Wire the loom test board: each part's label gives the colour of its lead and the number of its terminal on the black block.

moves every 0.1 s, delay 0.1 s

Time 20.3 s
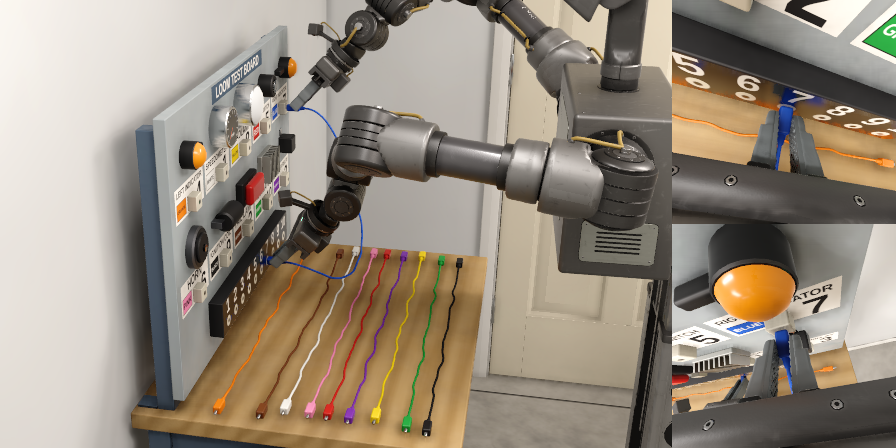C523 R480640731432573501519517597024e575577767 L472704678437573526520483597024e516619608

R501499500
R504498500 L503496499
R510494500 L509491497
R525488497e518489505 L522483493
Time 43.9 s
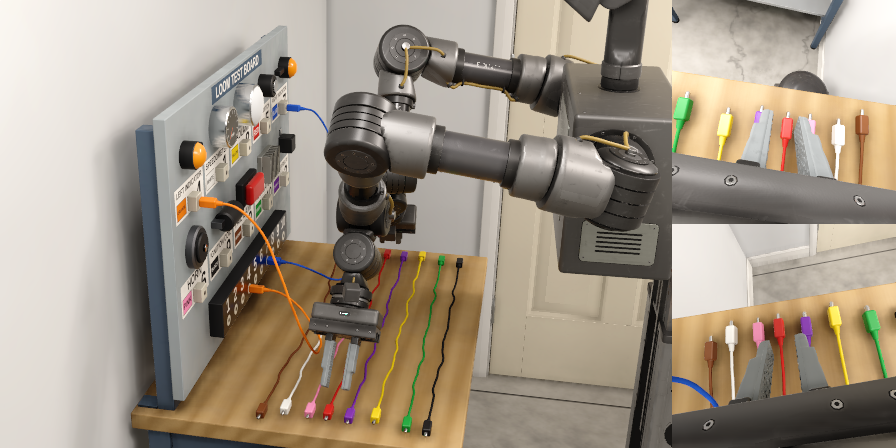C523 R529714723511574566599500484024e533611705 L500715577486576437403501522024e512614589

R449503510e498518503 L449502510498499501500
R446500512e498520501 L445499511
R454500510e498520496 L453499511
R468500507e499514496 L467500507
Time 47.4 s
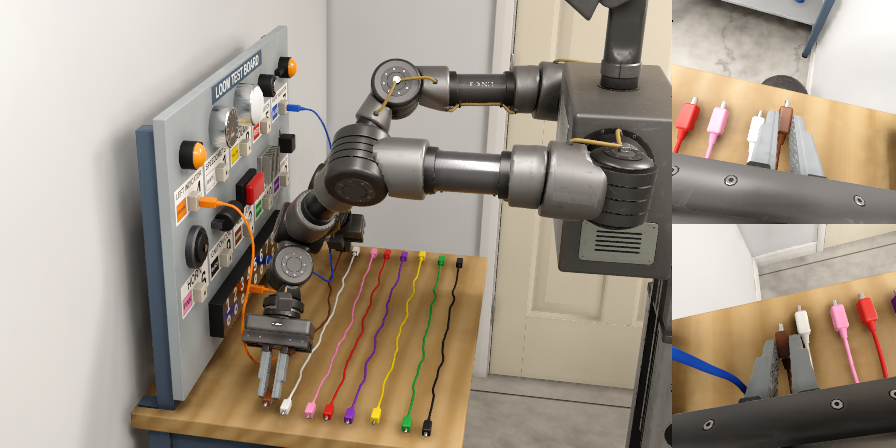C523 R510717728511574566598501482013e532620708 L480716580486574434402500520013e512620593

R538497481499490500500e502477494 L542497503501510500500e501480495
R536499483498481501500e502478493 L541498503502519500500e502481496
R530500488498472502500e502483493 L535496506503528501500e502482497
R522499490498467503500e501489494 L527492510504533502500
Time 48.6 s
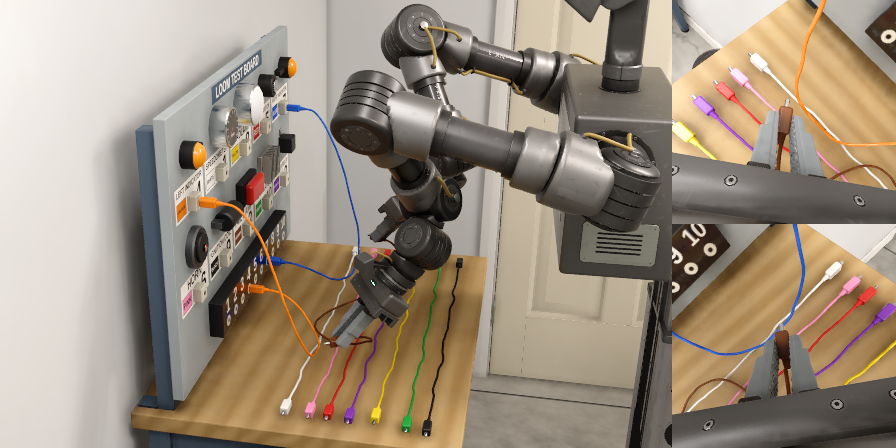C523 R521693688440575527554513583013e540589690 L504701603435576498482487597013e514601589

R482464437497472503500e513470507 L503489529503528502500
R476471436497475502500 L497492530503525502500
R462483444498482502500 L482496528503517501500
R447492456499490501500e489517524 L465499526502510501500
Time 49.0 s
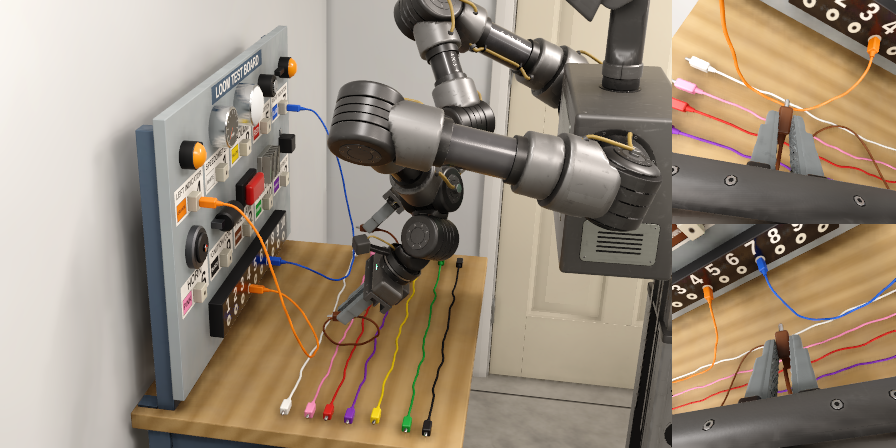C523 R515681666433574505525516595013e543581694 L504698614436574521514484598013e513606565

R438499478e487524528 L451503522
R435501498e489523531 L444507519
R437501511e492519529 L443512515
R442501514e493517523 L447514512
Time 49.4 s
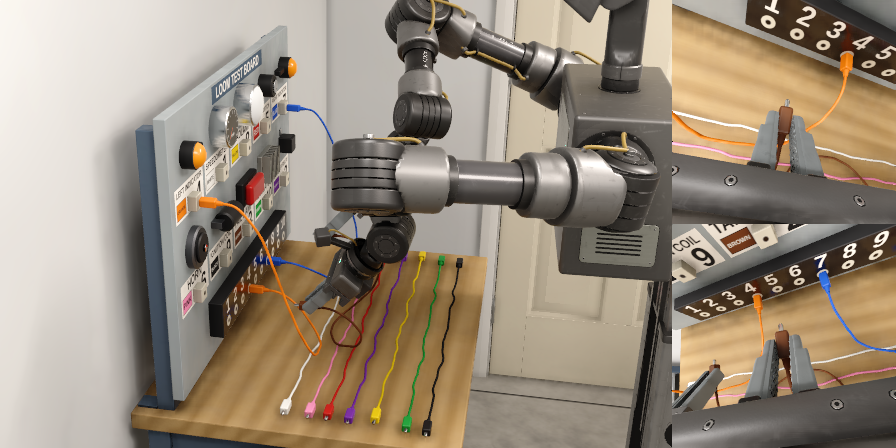C523 R488680658432574501519517597013e539589704 L481700623437573525519483597013e514617551

R457501511e495513515 L461513507
R474501507e497508508 L476509504
R488501505e499504504 L489504502
Re500501502
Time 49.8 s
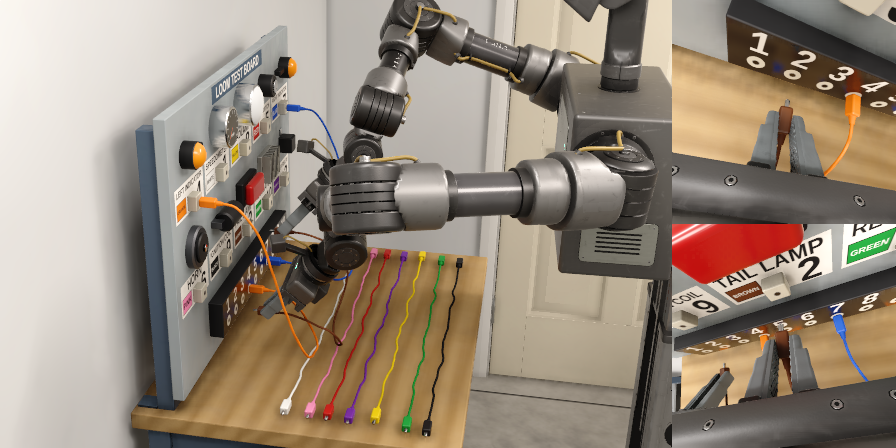C523 R475680661432573501519517597013e538593708 L470704625437573526519483597013e513621551

R500501501500500500500
hold
hold
R500500501
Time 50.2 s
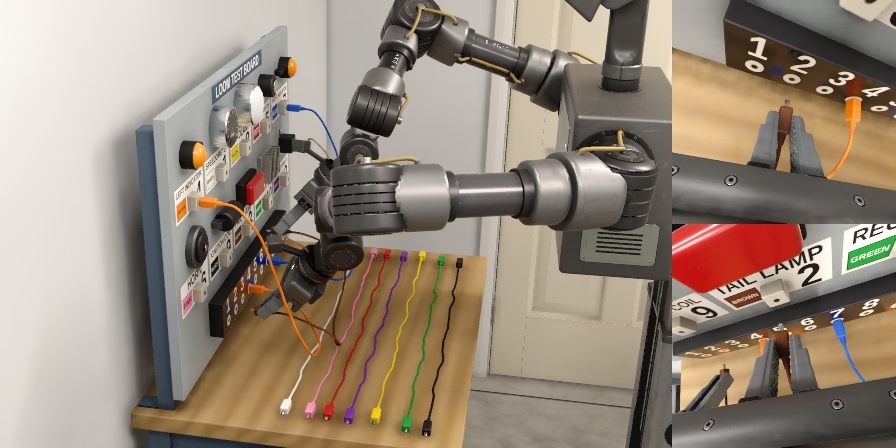C523 R475680661432573501519517597013e538593708 L470704625437573526519483597013e513621551

hold
hold
R499499501 L499500501
R496499501 L496500502
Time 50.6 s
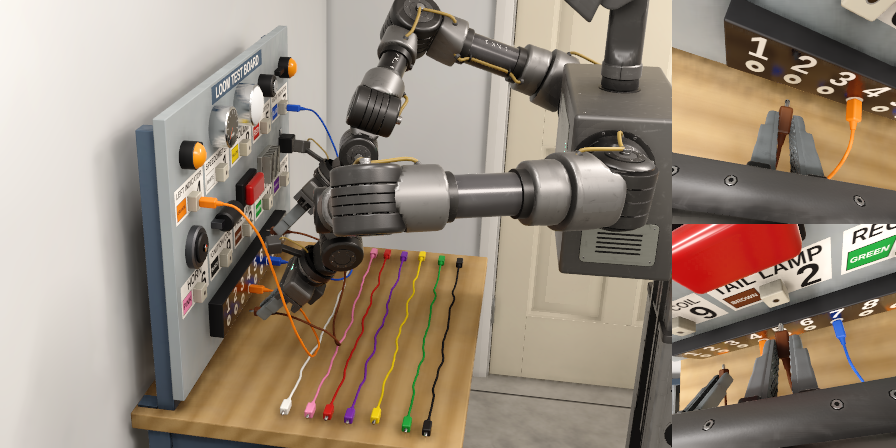C523 R475680661432573501519517597013e538593708 L470704625437573526519483597013e513621551

R490499503 L491500503
R485499504 L485500504
R481499505 L482500505
R480500504 L481500504
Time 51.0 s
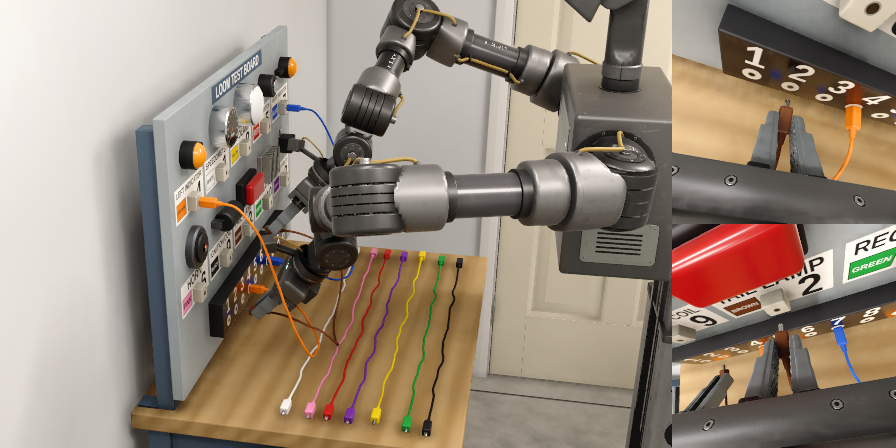C523 R471680663432573501520517597013e537594709 L465704626437573526519483597013e513622553

R480500504 L482500504
R481500504 L481500504
R480500504 L480500505
R481500504 L481501504
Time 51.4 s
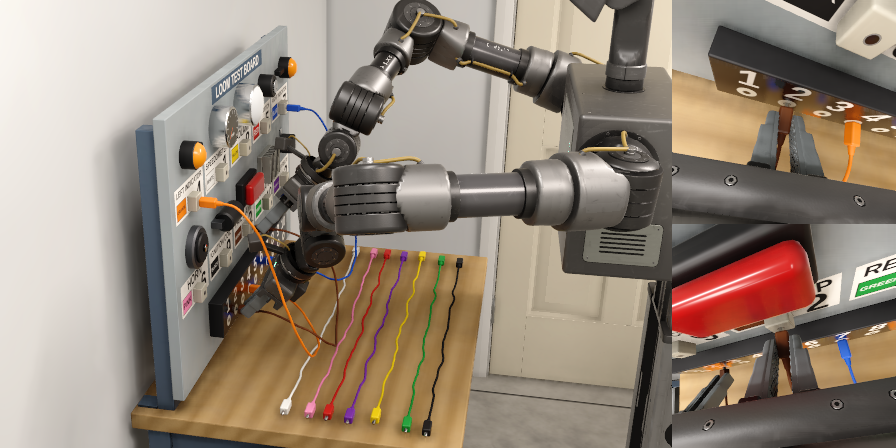C523 R466680663434575501520516597013e537597709 L461704627439575525519483597013e513623554

R488500502 L488501503
R493500501 L493500501
R498500500 L498500501e501497498
R502500500 L502500500501500502500
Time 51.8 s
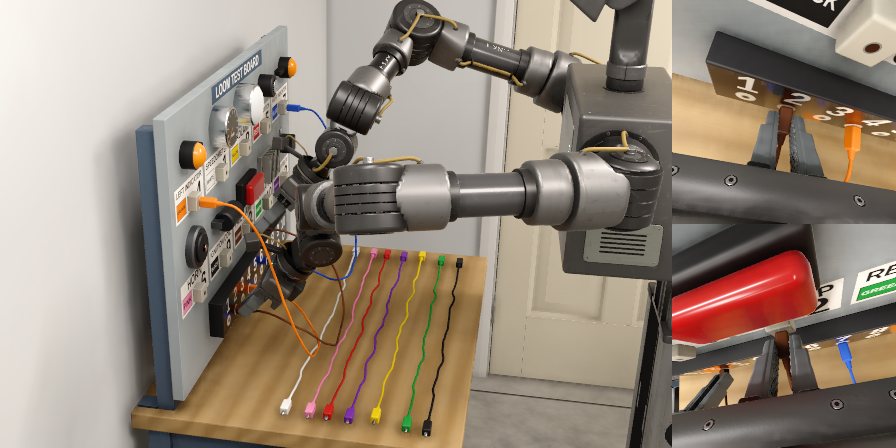C523 R466680663433575501519516597013e537596709 L461704627438574525519483597013e513622554

R502500500 L502500500
hold
hold
hold
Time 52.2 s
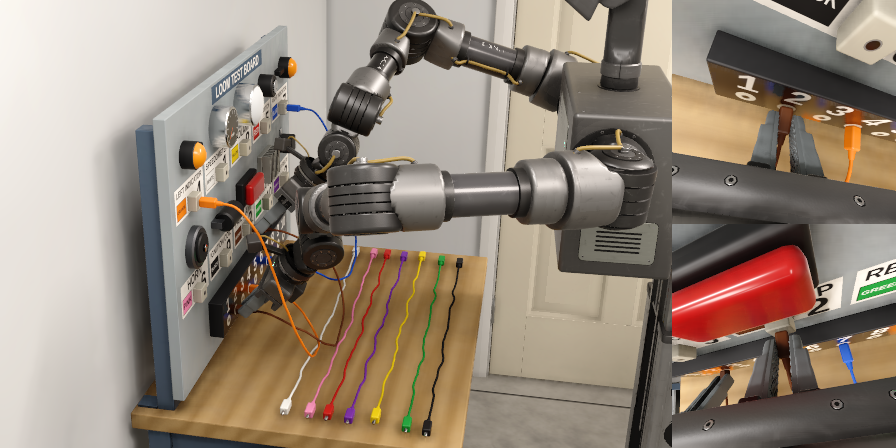C523 R466680663432573501519517597013e536596710 L461704627437573526519483597013e512622553

R502499501500500500511 L502500501500500500511
hold
hold
hold
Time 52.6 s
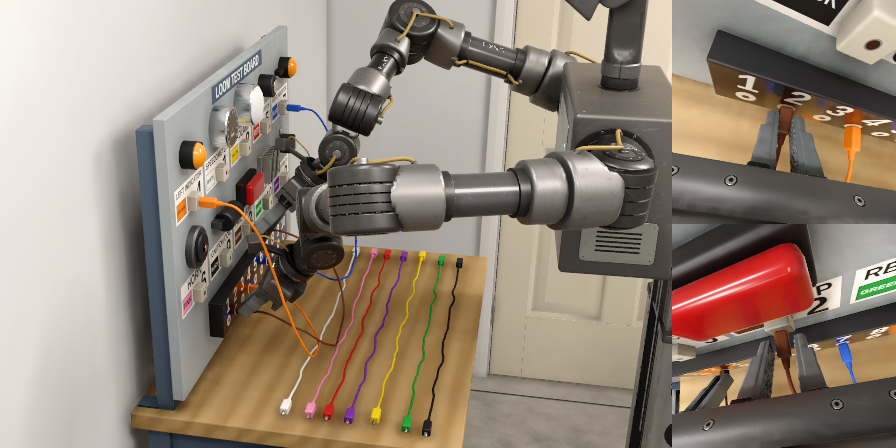C523 R467680664432573501519517597024e537595710 L462704627437573526519483597024e513622553

R501499499 L501498499
R507495499 L505494497
R516488498e506485500 L512486495
R533479497e511474501 L524471490
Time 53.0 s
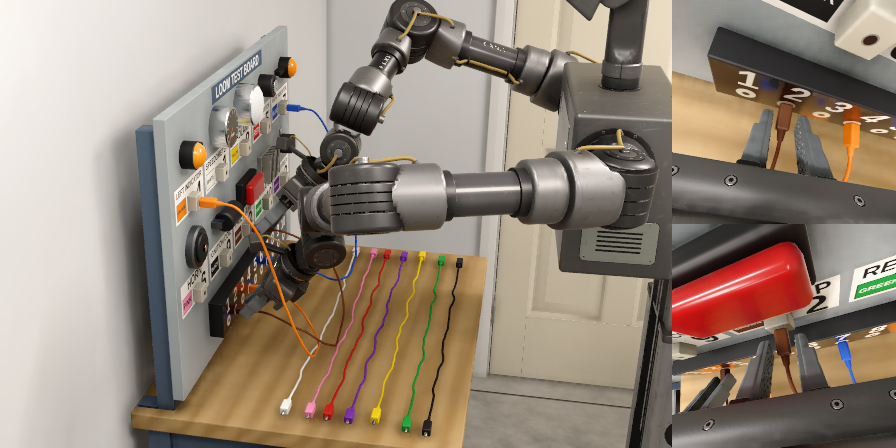C523 R469678663432573501519517597024e538593710 L464702626437573526519482597024e513620552

R548473495e514468500 L535459486500500499500
R559472492e516466496 L542455483499501497500
R562477491e517466488 L545459483498501495500
R558487492 L549464483498501493500e513457493
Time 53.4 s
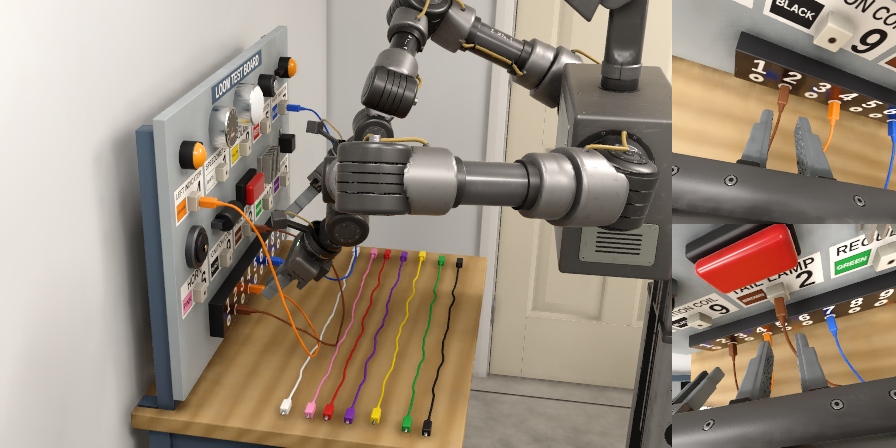C523 R488669661432573500519517597024e544580708 L477687621439575526520482596024e517606546

R553494496500501499503 L553469482498501491500e516455492
R554499504500504499500 L551480482497501488500
R556500517501509499500e519475468 L546491481496500485503
R549500534502519498500e523472464 L538498474496492484500
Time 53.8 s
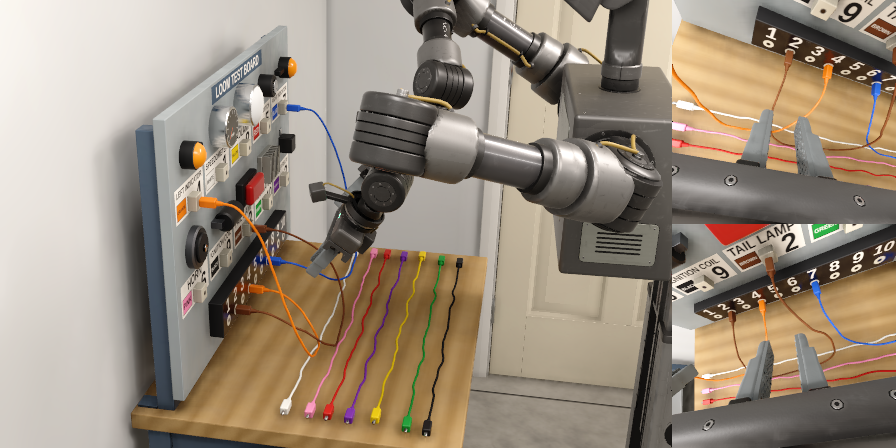C523 R512666662432573504524517596027e550570699 L499676613451584524518483597024e523592542

R539502548503528496500e526472465 L529500466496483485500
R527508557503533496500e516484477 L516501462497474487500
R519516560503534496500e500501491 L504504464497468490500
R514527561502534496500e485517501 L496511464496465494500
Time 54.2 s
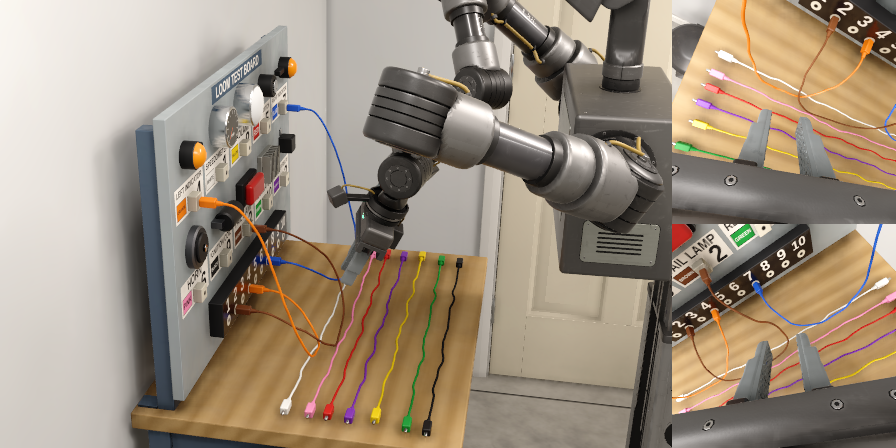C523 R525669683442575532560513579027e556564690 L507677599462592508485485598027e526586540

R512537561502534496500e476529506 L493519466495464497500
R512543558502533496500e468541516 L493528468494465500500e489501528
R513545556503532496500 L494534470493466502500e485507538
R513545553503531497500 L496538477491467504500e479518549
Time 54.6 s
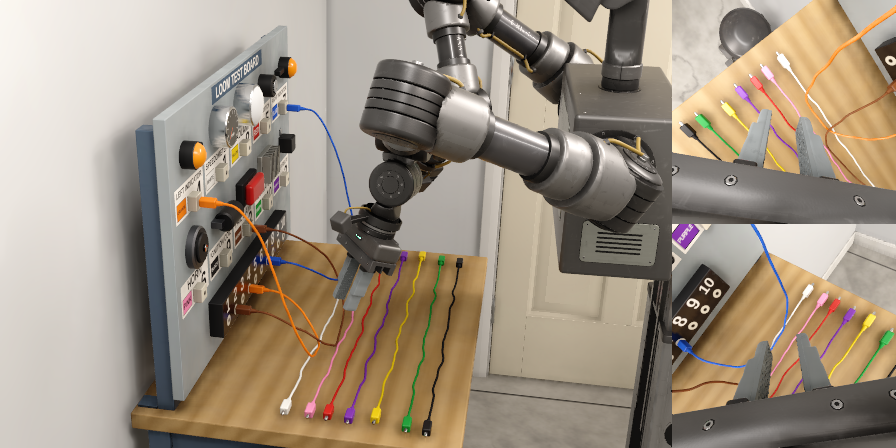C523 R529684706467576555589507544027e545578696 L505687586465592483440492580027e522587550

R512546550503530497500 L499540484489466505500e478523561
R510546543502530497500 L500540491488466505500e482525573
R508545534502529497500 L500539497487468504500
R504543523502527497500 L499540500486470503500
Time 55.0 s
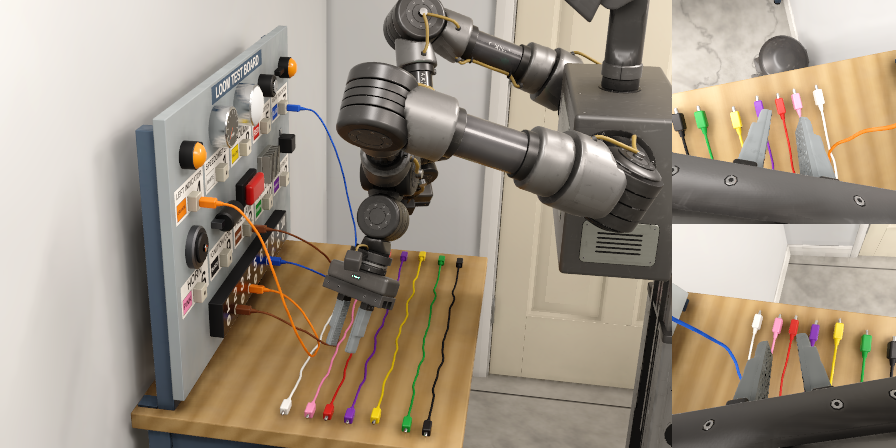C523 R533701722492575565600503509027e536597706 L504701581472586458414497550027e514598576

R498540513502523498500 L496540501486473503500e495544560
R483530508501515499500e493536510 L482531503488482503500e500535550
R469519508500507499500e496527508 L468519507492491502500e502526536
R460508509e498517506 L460508509496497501500
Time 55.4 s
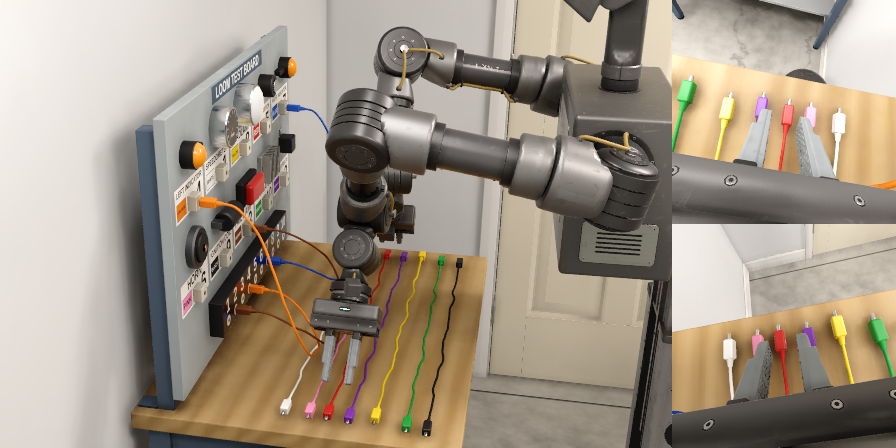C523 R527716729513574566598500481027e533612710 L498716583487575435402500520027e513613595

R459502508e498515501 L459502509
R466499506e499510501 L466500506
R477499503e499508499 L477499504
R488499502 L488500502
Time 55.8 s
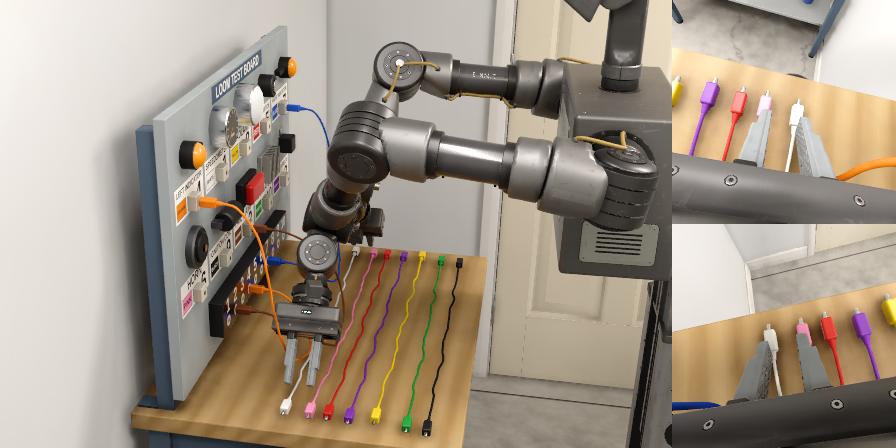C523 R514716731514574566598499480027e532617710 L485716585487574434402500519027e514617600

hold
hold
hold
hold
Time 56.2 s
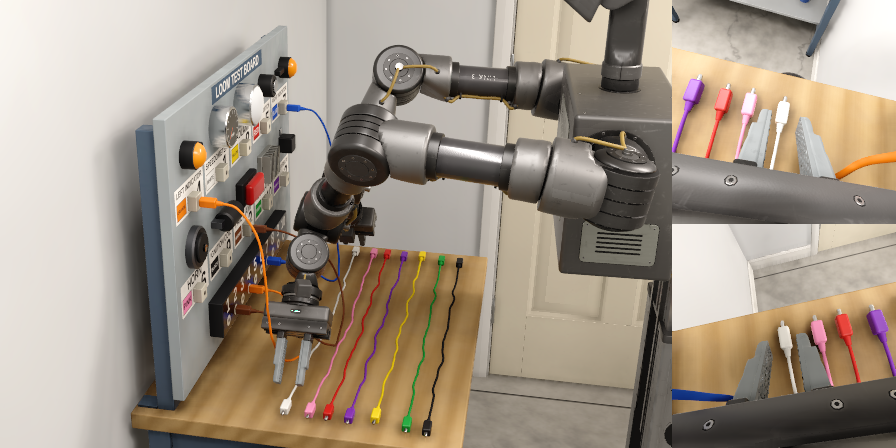C523 R512716732513574566598500481027e532617710 L483716585487574434402500519027e514618600

R500503499 L500503502
R499507498 L500506502
R500512501 L500511499
R500515506500501501500 L499514494
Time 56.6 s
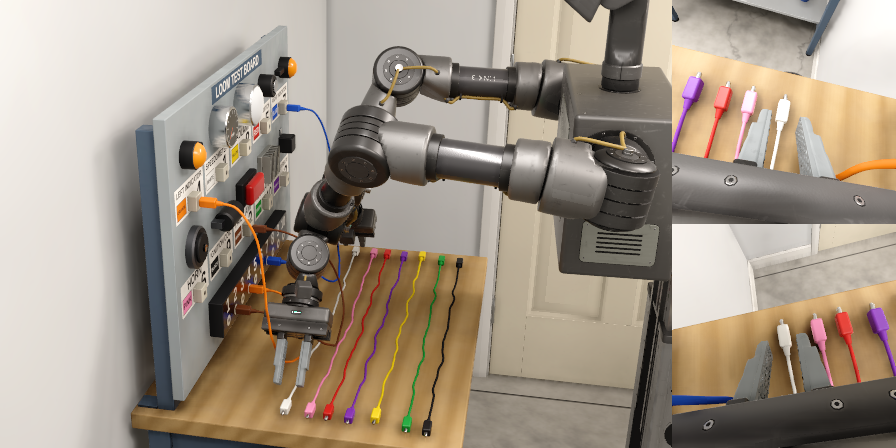C523 R512719731513574566598500481027e532620709 L483719586487574434402500519027e514620600

R502516510 L498516490
R502514511500500500500 L498514489
R502509509 L498510491
R501505505 L499505495
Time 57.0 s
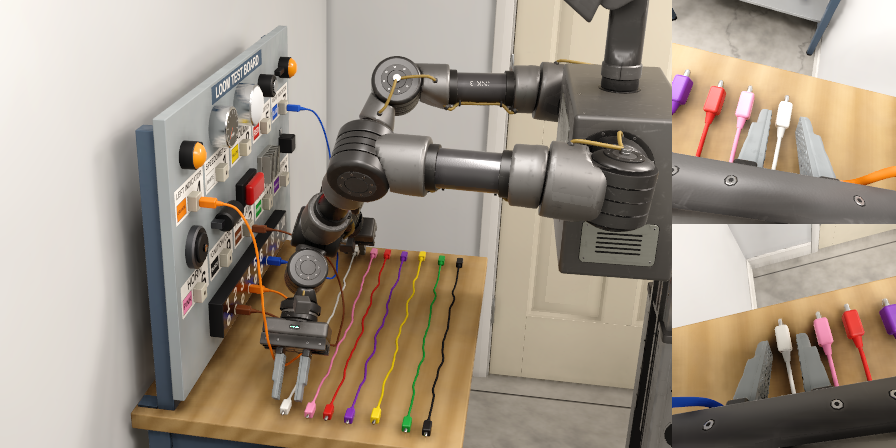C523 R513724735513574566598500480027e532624712 L482724582487574434402500519027e513625597

R501502502
hold
L500501500
R501501501500500500473 L500501500500500500473
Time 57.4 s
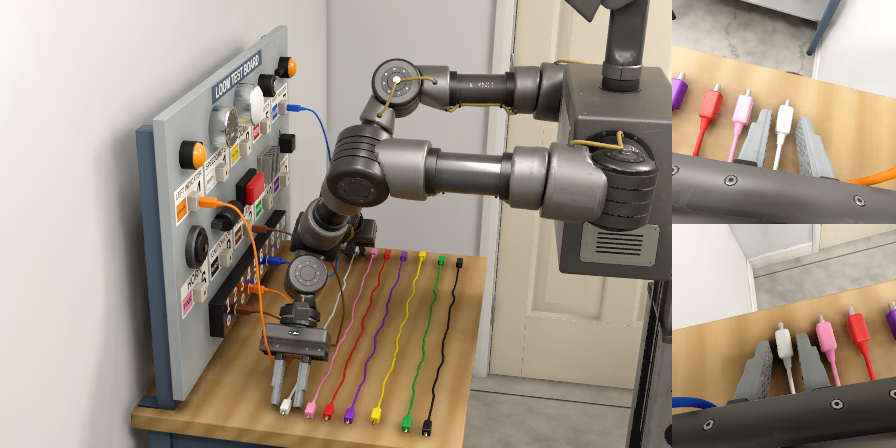C523 R513724736513574566598500481027e532625712 L482725581487574434402500519027e512625597

hold
hold
hold
hold
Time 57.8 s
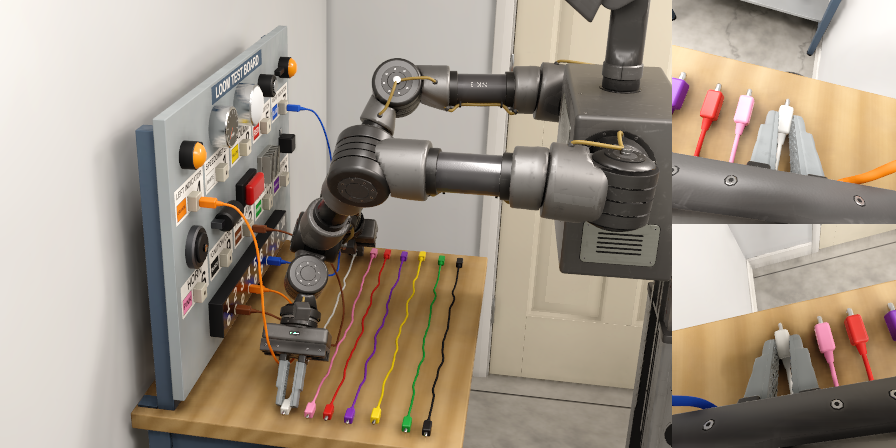C523 R513724736513574566598500481013e532625712 L482725581487574434402500519013e512625597

R499501500
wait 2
R499496499 L500495501
R500489497 L501489503
R506481493 L507481504
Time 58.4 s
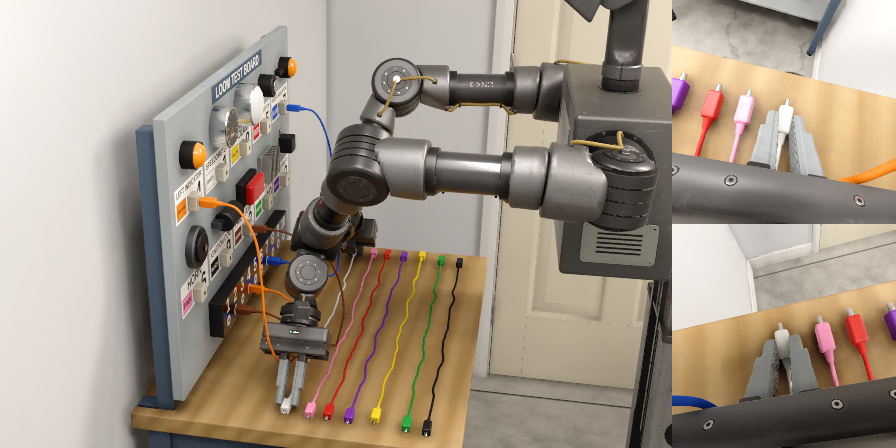C523 R513723735513574566598500481013e532623712 L482723582487574435402500520013e512623597

R513478488 L516478506
R519482485 L524482506
R523490483e501484493 L528490506
R524497484e500490490 L528497504e503490507
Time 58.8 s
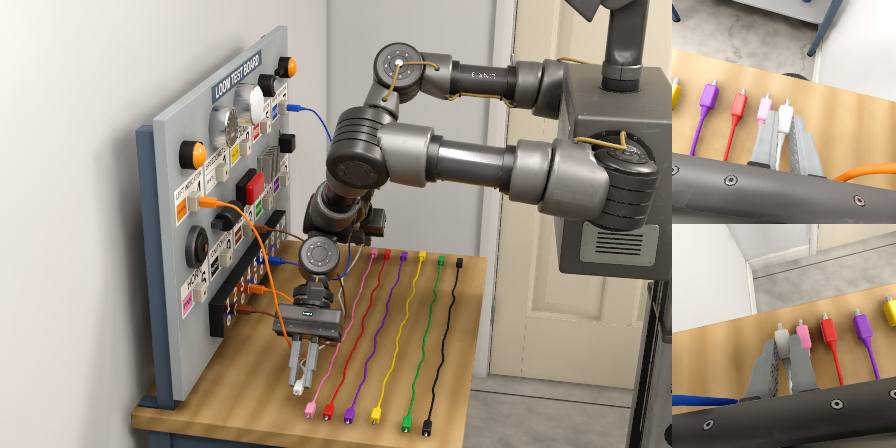C523 R520716730512574566598501481013e532616712 L490716584486574435402499520013e513617596

R523499484500498500500e500492491 L527500504500502499500e503490508
R518495482499490502500 L523499503501510500500
R512489480497481504500 L517497503502519501500
R503480472496473505500 L510495504503528502500
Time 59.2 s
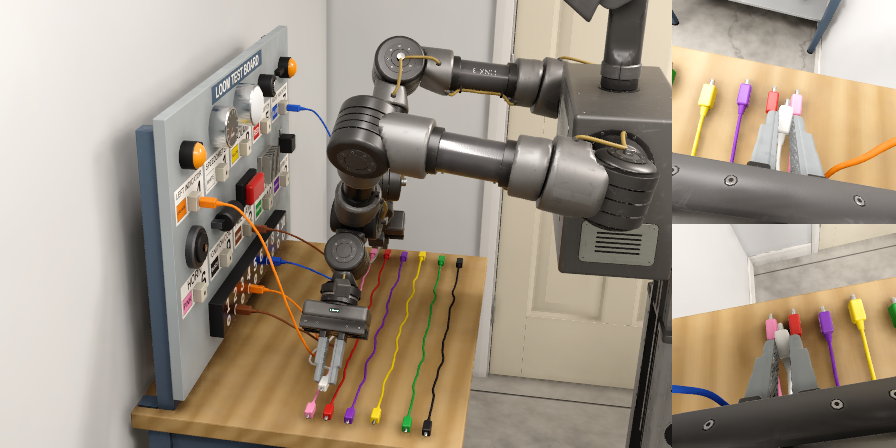C523 R527713722498576565600504498013e533611709 L500715586475575439407498537013e514612597

R496472465495467506500 L505493506504533502500
R491462456495465507500 L502491509504536502500
R490456450495465507500e514456472 L502489510504535502500e503487498
R488453445496466507500e520447465 L503488511503534503500
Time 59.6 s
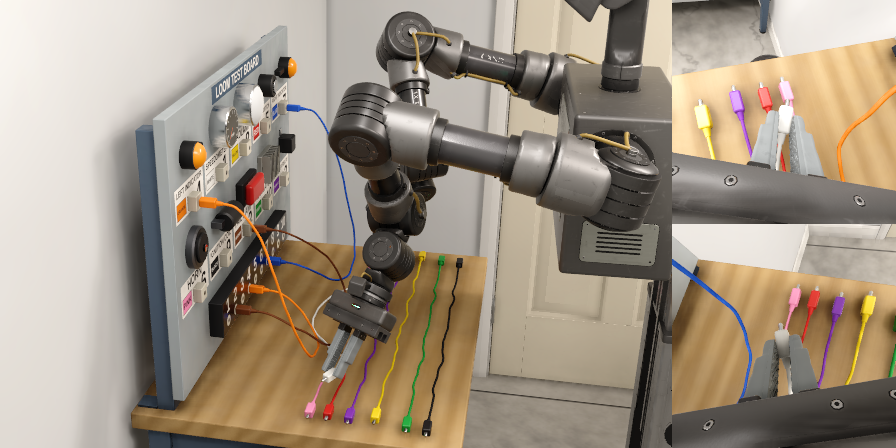C523 R524698703462578550588514545013e537596700 L501712590448577463436493576013e514607596

R488453444496467507500e525446468 L503488512503534503500
R488453443495467507500e526451482 L502488512504534502500
R488454443495467506500 L502489512504533502500e493499458
R489458450496471506500 L502490511504529502500e492505440
